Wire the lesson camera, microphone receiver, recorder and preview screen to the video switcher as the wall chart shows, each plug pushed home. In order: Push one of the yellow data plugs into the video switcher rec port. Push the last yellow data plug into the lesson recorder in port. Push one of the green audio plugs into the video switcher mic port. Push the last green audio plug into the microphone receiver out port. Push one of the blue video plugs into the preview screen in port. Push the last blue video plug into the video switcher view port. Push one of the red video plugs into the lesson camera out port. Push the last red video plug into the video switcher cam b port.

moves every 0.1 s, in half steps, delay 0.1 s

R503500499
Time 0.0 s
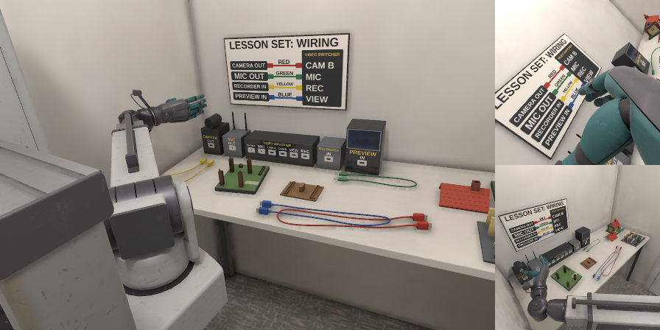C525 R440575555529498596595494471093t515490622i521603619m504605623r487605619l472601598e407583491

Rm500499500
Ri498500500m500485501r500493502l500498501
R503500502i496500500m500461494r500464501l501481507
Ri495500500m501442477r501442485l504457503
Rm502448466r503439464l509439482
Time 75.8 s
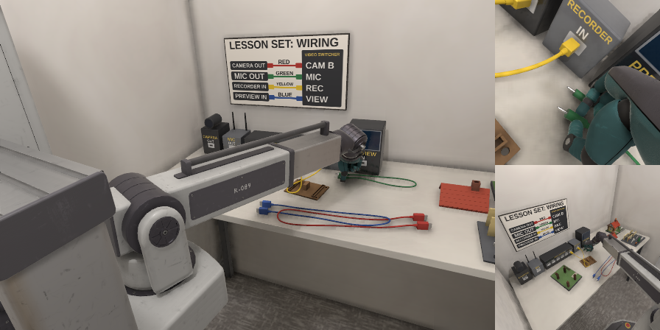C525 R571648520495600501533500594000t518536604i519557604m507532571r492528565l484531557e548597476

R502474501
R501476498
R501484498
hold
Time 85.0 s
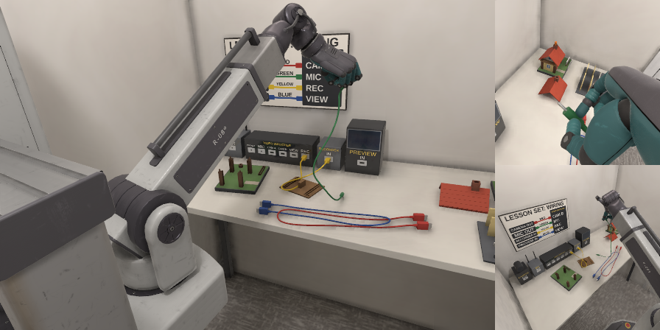C525 R559560487520591535587500451000t520537605i519556604m507533570r492528564l483531556e509529465

R498550593496486502500
R485550586496488502500
R466550576495492504500
R451552568495496504500
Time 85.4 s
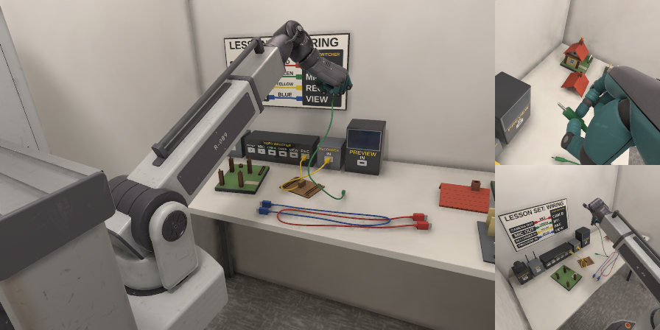C525 R558571507515593533592499460000t520537605i519556604m507533570r492528564l483531556e510537480

R437552564492498504500
R431552559489500505500
R428552557489502505500
R429552556492504504500
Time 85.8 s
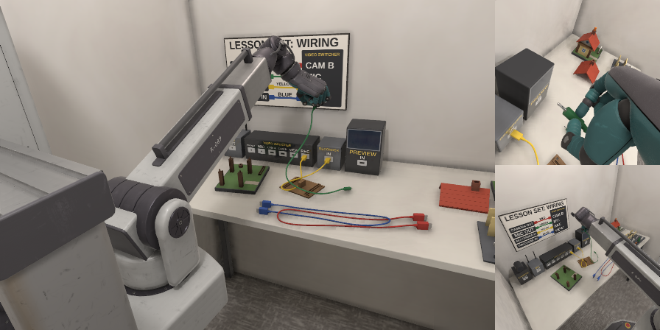C525 R545583521512595528592499462000t520537605i519556604m507533570r492528564l483531556e500545494

R429554558492502504500
R429554558491502506500t499513489
R430554557491502506500
R433554553491502506500
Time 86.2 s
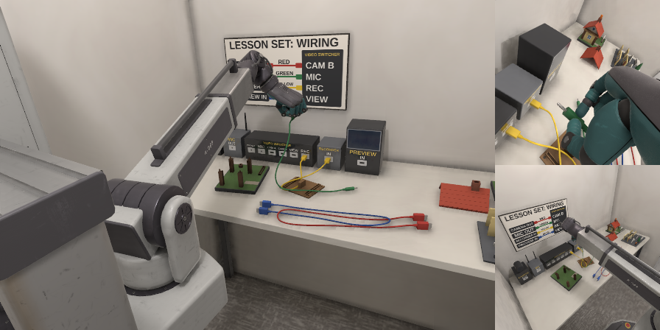C525 R529595533510597521591499459000t520537605i519556604m507533570r492528564l483531556e487554508

R435554550491504506500
R440556546491504506500
R446558541491504506500
R448560537491506506500
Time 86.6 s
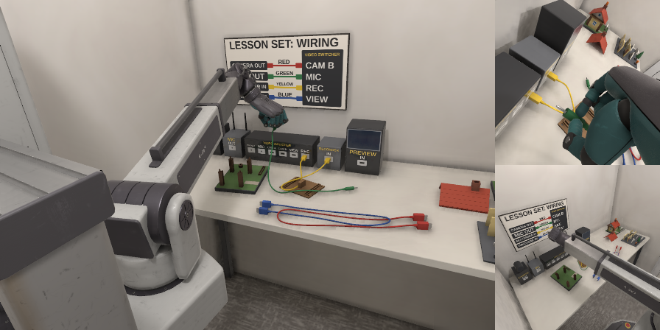C525 R514607544507599514590499457000t519537604i519557605m507533570r492528564l483531556e477563522

R449562536491506506500
R449560536491506506500
R454554532492504504500
R459548528494504506500
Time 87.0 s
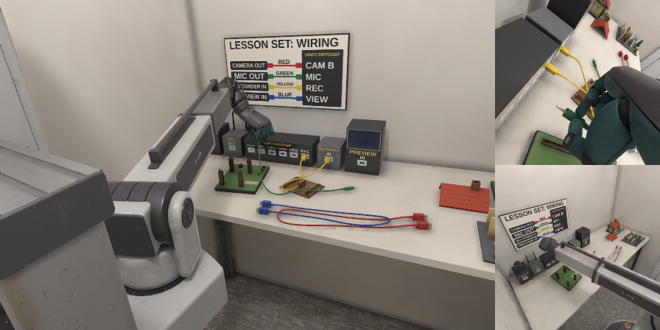C525 R502620552504600507588499453000t519537604i519557605m507533570r492528564l483531556e468573534

R470534519
R482522512498502503500
R493510507
hold
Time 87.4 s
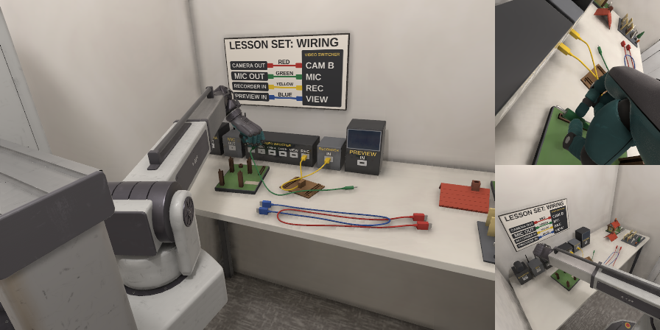C525 R495628557502600503587500451000t519537604i519557605m507533570r492528564l483531556e463580541

hold
hold
hold
R504510505
R505522511
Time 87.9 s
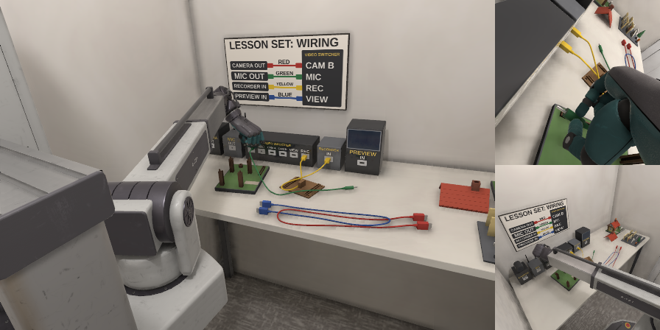C525 R494629557502600503587500451000t519537604i519557605m507533570r492528564l483531556e463580541

R508538517
R509548523
R508542520
R507530514
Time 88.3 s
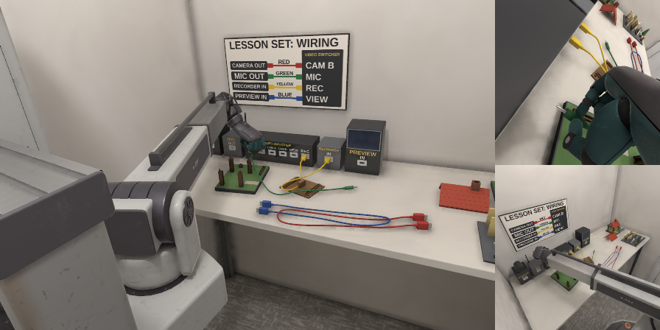C525 R495636561502600503587500451000t519537604i519557605m507533570r492528564l483531556e464587545

R506514506t500512491
hold
hold
hold
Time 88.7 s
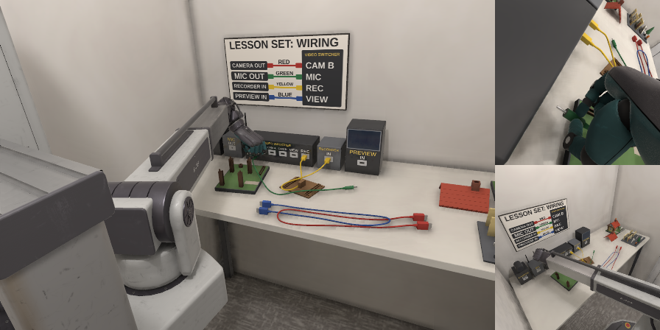C525 R496641563502600503587500451000t518537604i519557605m507533570r492528564l483531556e465590547

hold
R508502513500502500500
R513506523501504498500
R514504522
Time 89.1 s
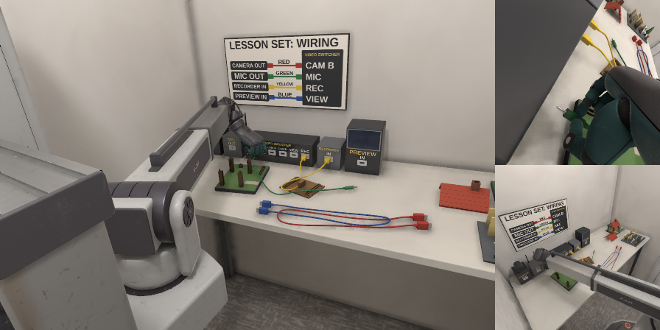C525 R497641564502600503587500450000t518537604i519557605m507533570r492528564l483531556e465590548

R510500514
R508500513
R507500512i502489493
R504500508
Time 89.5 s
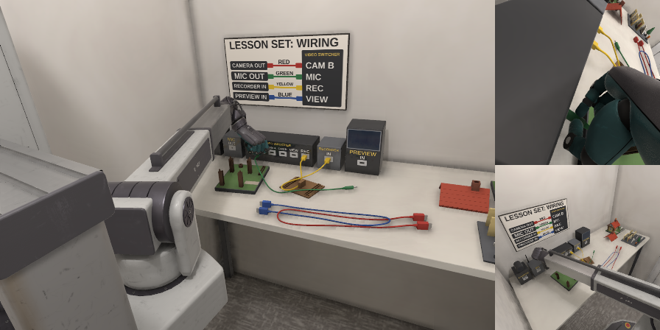C525 R499641568502600504586500449000t518537604i519557605m507533570r492528564l483531556e467591552

hold
hold
Rt501514489i499488493m500500501
Rt502520483i500483487l500500501
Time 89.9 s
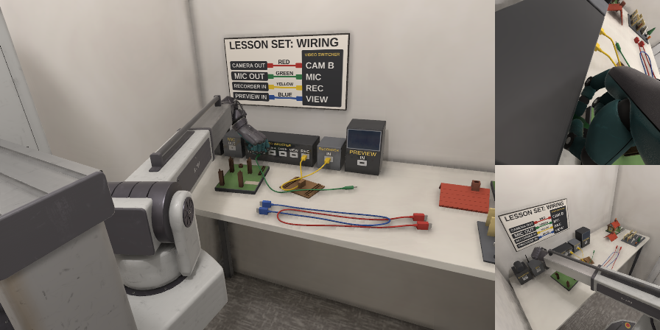C525 R499641568503600504586500449000t518537604i522556604m507533570r492528564l483531556e467591553

R504500505i501482487
R504500508t503522482i503481486
R504500508499502502500i503480485m500500499
R506500509
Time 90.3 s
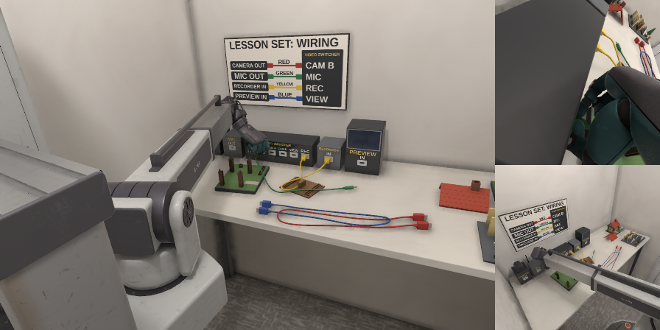C525 R499641569503600504586500449000t516538604i519557605m507533571r492528564l483531556e468591554

R507502512
R505502511
R507502512
R507502514497500501500
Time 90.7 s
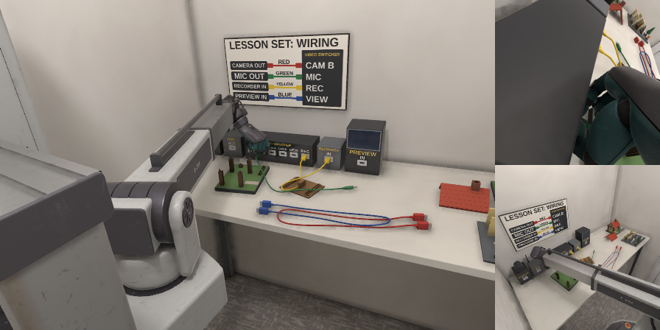C525 R500641570502600503585500448000t515538604i519557605m507533570r492528564l483531556e468591555

R506502516
R506504516500500500500
hold
hold
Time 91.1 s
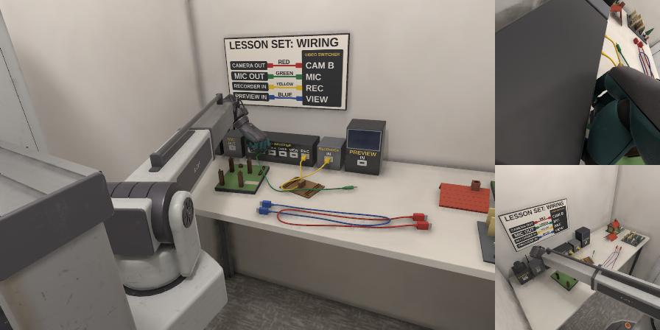C525 R500641572502600502585499447000t514538604i519557605m507533570r492528564l483531556e469591557

R503502502500498500500
R499500497502496501500t507521482i504480484
R501500496500496500500
R501500496
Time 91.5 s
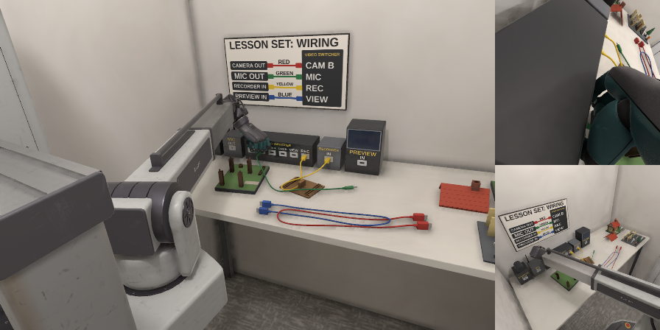C525 R500641572502600504585500448000t515538604i520557605m507533570r492528564l483531556e469591556

hold
hold
hold
hold
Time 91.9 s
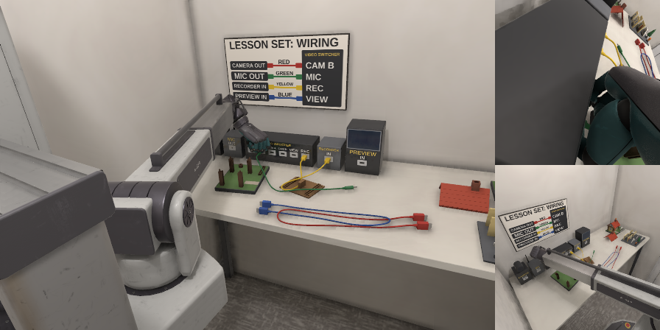C525 R500641571502600503586499449000t516538605i520557605m507533570r492528564l483531556e469591556

hold
hold
hold
Rt505522481i504481485
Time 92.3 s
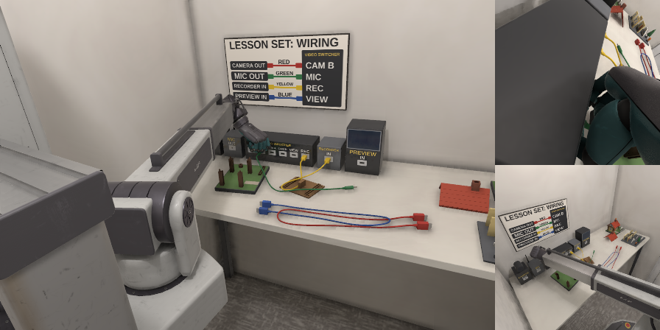C525 R500641571502600503586499449000t516538605i520556604m507533570r492528564l483531556e469591556

hold
Rt503513491i502489493r500500499
R502500501t500501499i500499499r500500499l501500500
R502500504t500499500i500501500r500500499l500500499
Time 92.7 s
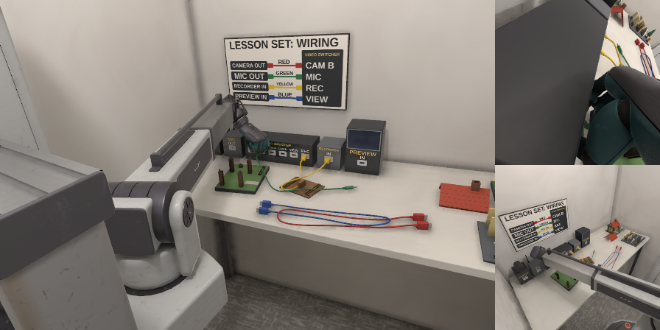C525 R500641571502600503586499449000t517538605i519556604m507533570r492528564l483531557e469591556

Rr499500500l499500500
R503498499t500499500i500501501r499500500l500500501
R501490496t500498500i500501500r500500501l500500501
R497480491503500499500t500494501i500505501r501500500
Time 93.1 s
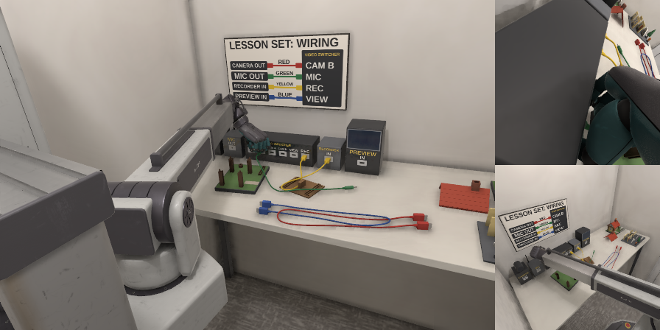C525 R500640571502600503586499449000t516537605i519558604m507533570r491528564l482531556e469591556

R490468479507498497500t501493500i499508501m500501508r500500504l500501504
R487460462509496494500t501496499i499506500m499501511r500502509l500501506
R481458446516494491500i499503500m499503512l500501510
R477462438521494490500m499503509r500502508l500501507
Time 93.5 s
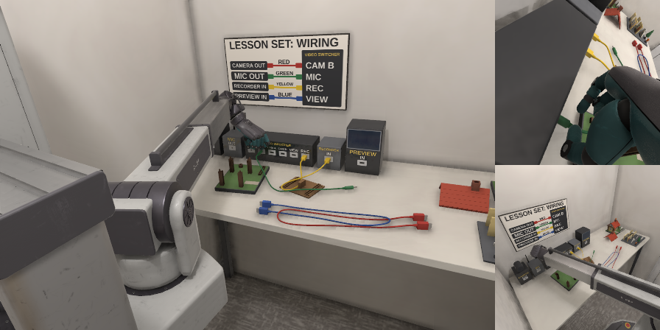C525 R498634567505600507587500450004t517530605i518565605m507533576r492529569l482531560e466585549

R474464434522494488500m500502506l500501506
R479472442519494489500m500501503r500501503l500501505
R486480459516496491500m500501502r500501502l500500504
R494488477508498496500m500501502l500500502
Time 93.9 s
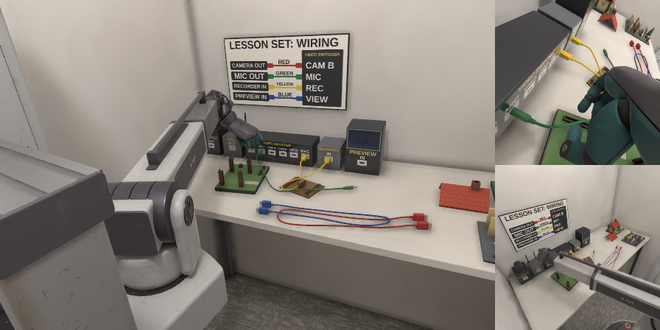C525 R493627554512596523589500455005t517531604i518565605m506536585r492531577l482532568e457581527

R498496492l500500501
R501500498500500500500
hold
hold
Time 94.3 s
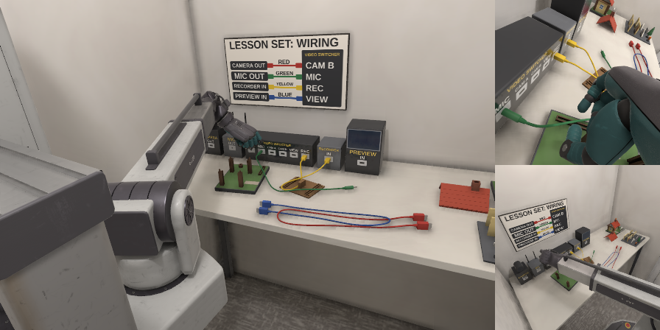C525 R492625551514595527590500455005t517531604i518565605m506536587r492531578l482532570e455580522

R512498493500502500500t500497500i499502500
R524498482500506500500
R542498470497512501500t500498500
R557496459496518502500
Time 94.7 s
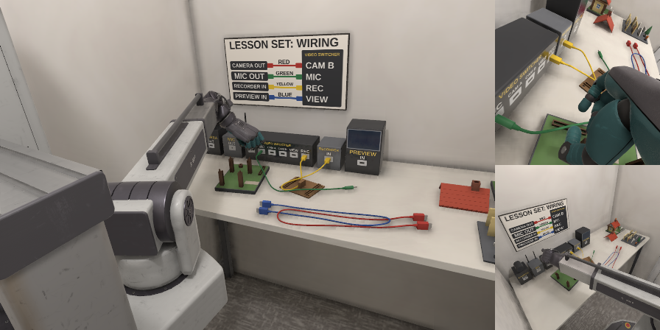C525 R495625549515595527588500453009t517528604i518567605m506536587r492531578l482532570e457580521

R571496449496522502500
R581496441496524502500
R585494439496524502500
R585496439495526504500
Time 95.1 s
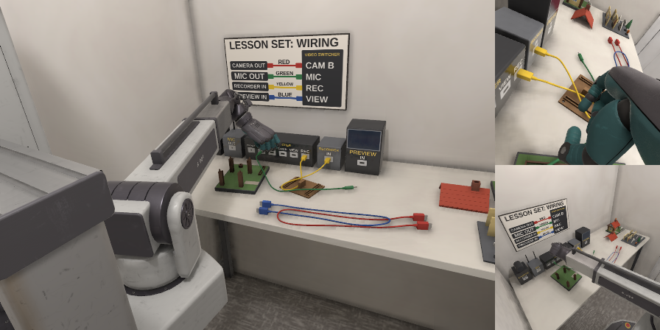C525 R511624537517596522579500439009t517528604i518567605m506537587r492531578l482532570e470579517

R585500442495528504500
R587506446494530506500
R587510450494530506500
R587516453493532507500
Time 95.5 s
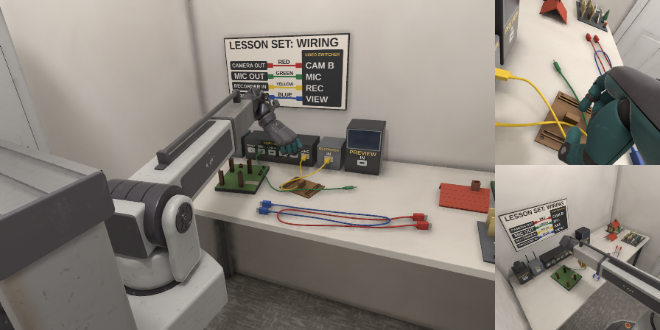C525 R529624524517597515565501424009t517528604i518567605m506537587r492531578l482532570e488578513

R589518454493534507500
R590520457494534508500
R588522458494532508500
R586526459494530508500
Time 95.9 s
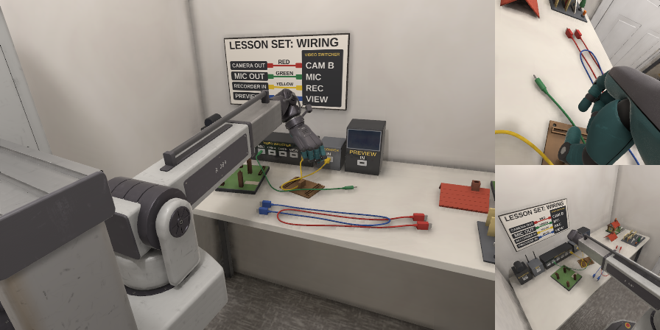C525 R548628514513599507544501410009t517528604i518567605m506537587r492531578l482532570e510580513

R579534462496528509500
R568542467497522508500
R556544475497516505500
R541544482498510503500
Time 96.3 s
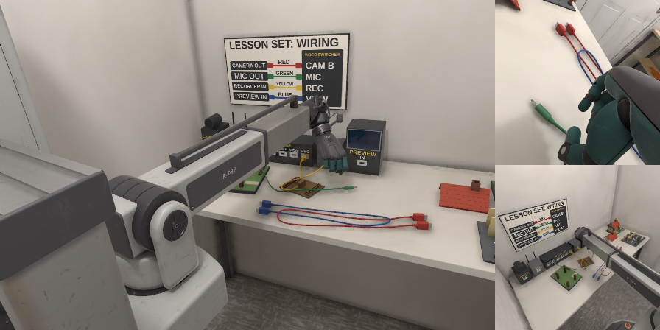C525 R564636506507600502526500403009t517528604i518567605m506537587r492531578l482532570e532586512

R528536490499506504500
R518524495
R509512497
hold
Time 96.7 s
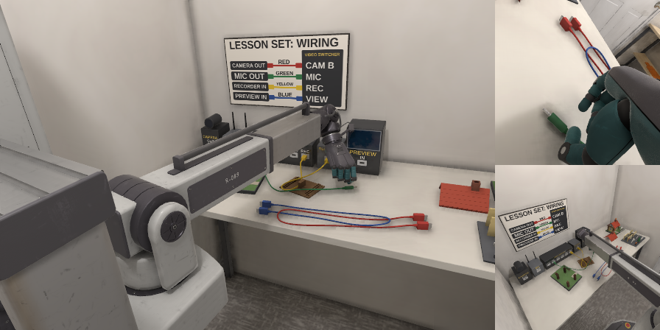C525 R569643504505600501522500402009t517528604i518567605m506537587r492531578l482532570e540593511

hold
hold
hold
R503504502500494500500
R507510504500488500500
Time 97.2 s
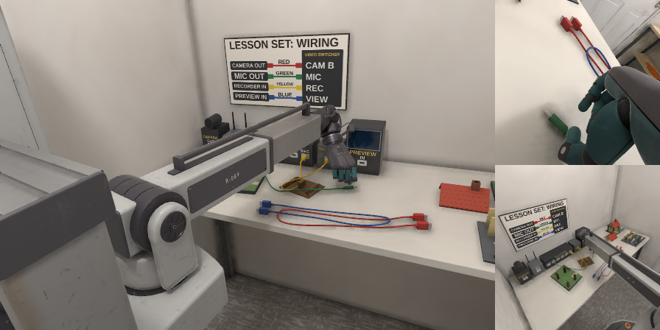C525 R570643504505600501523500403009t517528604i518567605m506537587r492531578l482532570e541593511

R510518507500482500500
R512522508500476500500
R509526504500480500500
R506526502500488500500
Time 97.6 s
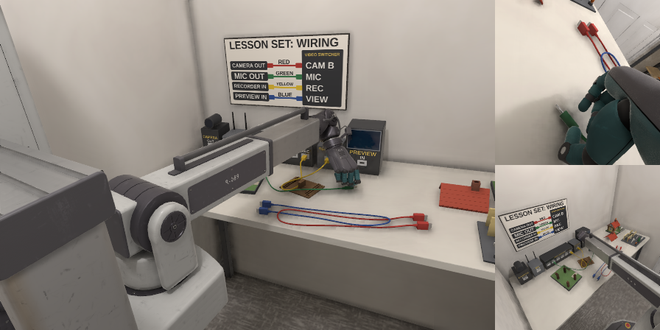C525 R571647505505600502537500407009t517528604i518567605m506537587r492531578l482532570e539596510

R503520502
R502512501
R500506500
hold
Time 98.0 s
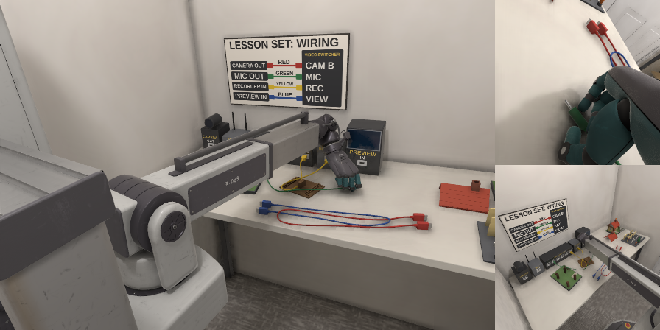C525 R572651506505600502540500408009t517528604i518567605m506537587r492531578l482532570e539600510

R500502500
hold
Rt500502500i500498500
Rt500505500i501495500
hold
Ri501495499
Rt500502500i500495499
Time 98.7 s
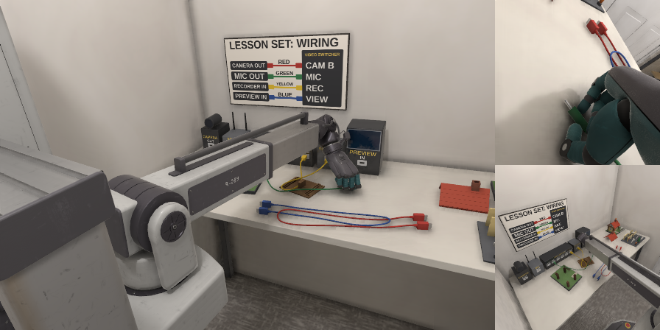C525 R572651506505600502540500408003t517532604i519563605m506537587r492531578l482532570e539600510

Ri500495499
Rt500502500i500495499
Rt500500499i500499499
Rt501503498i501497498m500499497r500499497l501500498
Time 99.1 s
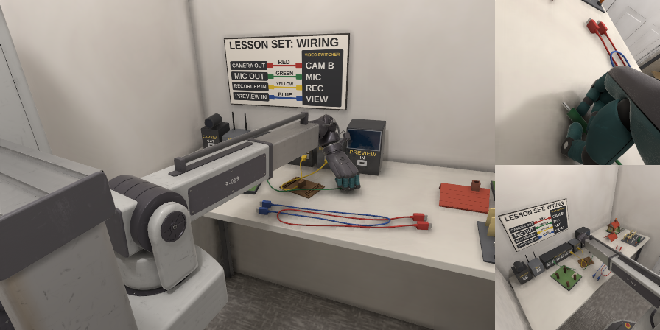C525 R572651506505600502540500408000t517533604i519558604m506537587r492531578l482532570e539600510

Rt501506496i501495496m500498496r500499496l501499496
Ri501495497m500498496r500499496l502499496
Rt500507498i501493497m500498496r500499496l502499496
Rt500506498m500498496r500499496l502500496
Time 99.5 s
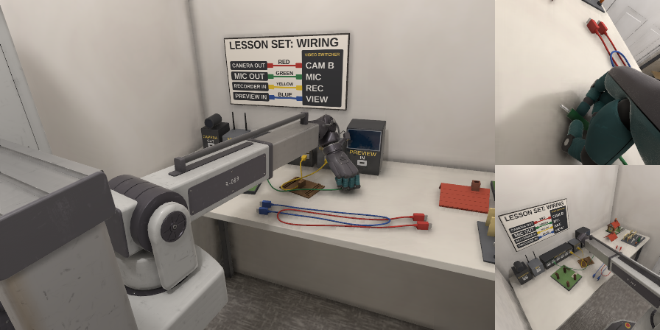C525 R572652506505600502540500408000t518536603i519557603m506535583r492530575l483531566e539600510

Rm500498496r500499496l501499496
Rm500499496r500499496l501499496
Rm500499496r500499496l500499496
Rm500499496r500499496
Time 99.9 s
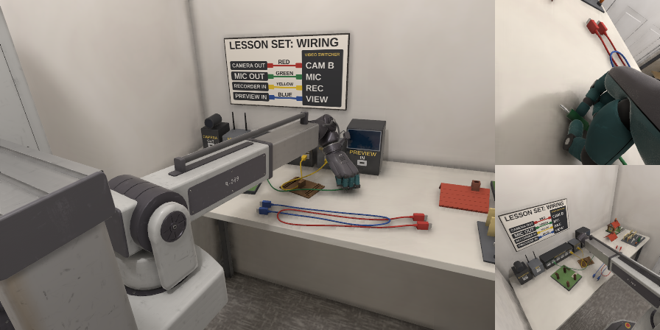C525 R572651506505600502540500408000t518537604i519557604m507533578r492529570l484530561e539600510

Rm500499496r500499496
Rm500499496r500499496l500501498
R503496499
R503490499m500500497r500500497
R500486500
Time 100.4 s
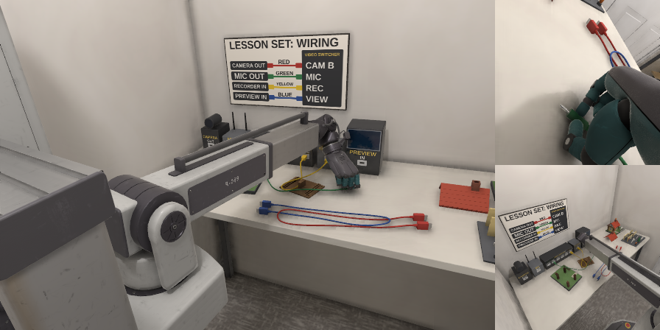C525 R572651506505600502540500408000t518537604i519557604m507532573r492528566l483531557e539600510

R500482500
R502478501m500501498r500501498
R502476501
R500474500
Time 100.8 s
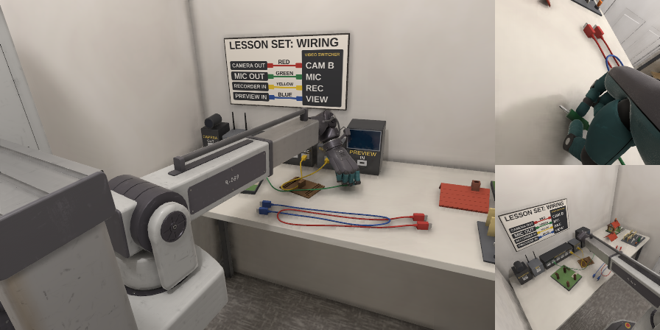C525 R572647506505600502540500408000t518537604i519557604m507532571r492528565l483531557e539596510

R500476500
R500484500
hold
R503500499
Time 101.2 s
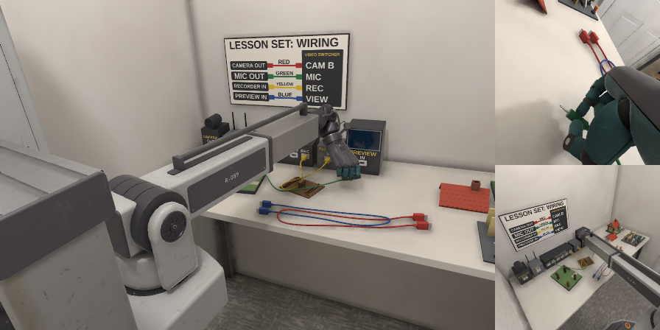C525 R572642506505600502540500408000t518537604i519557604m507533570r493529564l483531557e538592510

hold
R502498501t501507495i502492495r499500499
R496490502501498498500t501509494i502490494
R493478503
